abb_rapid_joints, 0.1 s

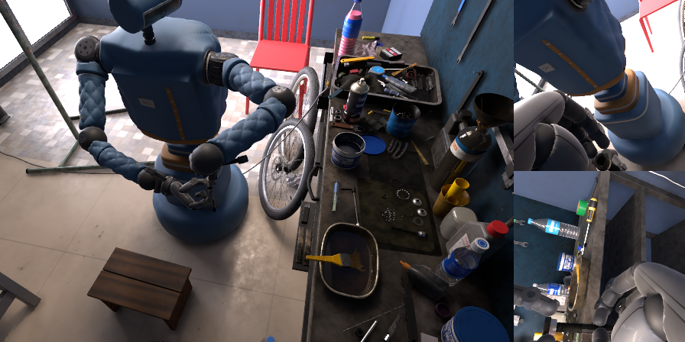R joints 67 -7 -75 68 -70 15 -122, 502 311 85, -42 88 22, 77 47 -43, 0, tips 17 36 108, 24 52 109, 6 45 63, -14 43 56. L joints 119 49 -100 81 135 -108 -109, 503 307 145, 0 -1 -100, 83 56 0, 24, tips 16 -26 123, 25 -67 124, 6 -67 124, -13 -40 66. Torso joints 213. Camera 1057 563 876, -63 -13 -76, -20 98 0
T_ROB_R: MoveAbsJ [67.2,-7.4,-74.5,67.9,-70.0,15.3,-121.9], vmax, fine, tool0;
T_ROB_R: g_MoveTo 0.0;
T_ROB_R: Set_thumb [17.2,36.0,107.6];
T_ROB_R: Set_index [24.4,52.0,108.7];
T_ROB_R: Set_middle [5.6,45.0,63.4];
T_ROB_R: Set_ring [-13.6,43.1,56.4];
T_ROB_L: MoveAbsJ [118.9,49.5,-100.1,80.7,135.2,-108.1,-108.6], vmax, fine, tool0;
T_ROB_L: g_MoveTo 24.2;
T_ROB_L: Set_thumb [16.3,-26.3,123.3];
T_ROB_L: Set_index [25.4,-67.1,124.4];
T_ROB_L: Set_middle [5.6,-66.9,124.4];
T_ROB_L: Set_ring [-13.1,-40.4,66.4];
Set_torso [213.5];

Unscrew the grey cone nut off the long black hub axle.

T_ROB_R: MoveAbsJ [67.2,-7.4,-74.5,67.8,-70.0,15.3,-122.0], vmax, fine, tool0;
T_ROB_R: Set_thumb [23.2,52.0,100.7];
T_ROB_R: Set_index [23.4,33.3,90.7];
T_ROB_R: Set_ring [-13.5,43.1,56.4];
T_ROB_L: MoveAbsJ [122.6,43.6,-106.9,79.8,132.7,-114.6,-128.1], vmax, fine, tool0;
T_ROB_L: Set_thumb [16.4,-26.0,123.2];
T_ROB_L: Set_index [24.9,-66.6,124.4];
T_ROB_L: Set_middle [5.6,-67.0,124.4];
T_ROB_L: Set_ring [-13.3,-40.4,66.6];
